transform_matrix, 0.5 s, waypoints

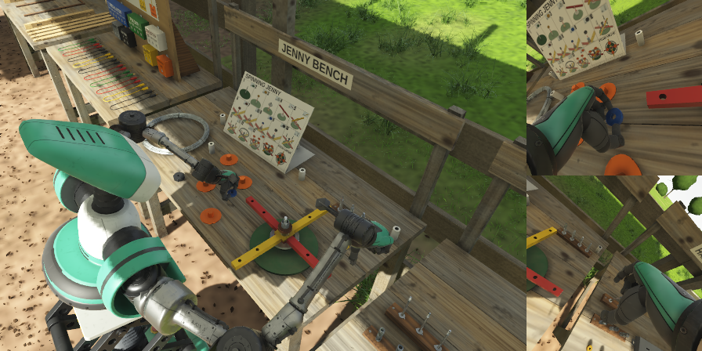R 555 -443 283, 0 0 -100, 100 9 0, 42, tips 15 7 125, 15 86 125, 6 43 74, -10 41 65, -21 39 59. L 502 130 53, 6 -12 -99, -87 -49 0, 17, tips 16 -25 106, 17 -69 107, 6 -45 63, -10 -43 56, -22 -42 51. Base. Camera 4 -775 1081, 43 60 -67, 82 -58 0
right matrix: -0.093 0.996 0.005 0.555 0.996 0.093 -0.003 -0.443 -0.003 0.005 -1.000 0.283; gripper: 0.042; thumb: 0.015 0.007 0.125; index: 0.015 0.086 0.125; middle: 0.006 0.043 0.074; ring: -0.010 0.041 0.065; little: -0.021 0.039 0.059
left matrix: 0.484 -0.872 0.064 0.502 -0.864 -0.489 -0.120 0.130 0.136 0.003 -0.991 0.053; gripper: 0.017; thumb: 0.016 -0.025 0.106; index: 0.017 -0.069 0.107; middle: 0.006 -0.045 0.063; ring: -0.010 -0.043 0.056; little: -0.022 -0.042 0.051
base: 0.000 0.000 0.000

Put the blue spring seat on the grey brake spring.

right matrix: -0.093 0.996 0.004 0.556 0.996 0.093 -0.004 -0.442 -0.004 0.004 -1.000 0.283
left matrix: 0.484 -0.873 0.063 0.503 -0.864 -0.489 -0.121 0.131 0.136 0.004 -0.991 0.052; gripper: 0.002; thumb: 0.016 -0.031 0.104; index: 0.018 -0.062 0.104; ring: -0.011 -0.043 0.056
base: -0.022 -0.066 0.033
